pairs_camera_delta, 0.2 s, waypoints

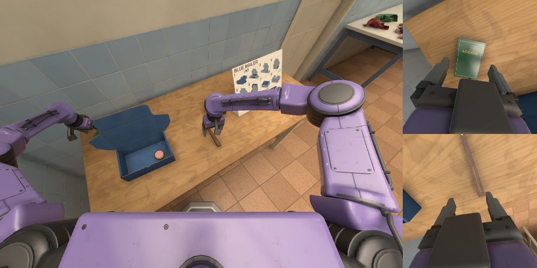R 57 -11 711, 0 53 85, 96 -23 15, 73. L -607 -17 769, 0 35 94, 100 1 -1, 94. Base. Head 0 57. Camera 700, 0 -54 -84

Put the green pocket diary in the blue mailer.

R: position x=+0 y=+0 z=+0 rotation rx=-0.8 ry=+0.1 rz=-0.2 | L: position x=+0 y=+0 z=+1 rotation rx=-0.5 ry=+0.3 rz=+0.0 | base forward=+0 left=+0 turn_left=+0.0 | head pan=+0.4 tilt=-0.2
